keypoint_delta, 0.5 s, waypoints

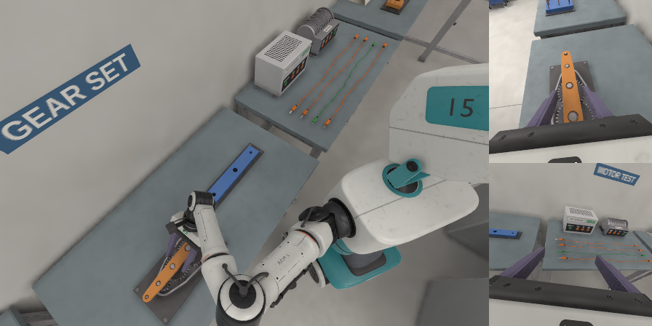R 585 559 592, -54 54 65, 73 -8 67, 128. L -234 809 85, -40 76 -52, -80 0 61, 65. Base. Camera 922, -1 87 50, 100 1 0

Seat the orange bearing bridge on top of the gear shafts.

R501500499 L516456511501502501502502501 B500500500
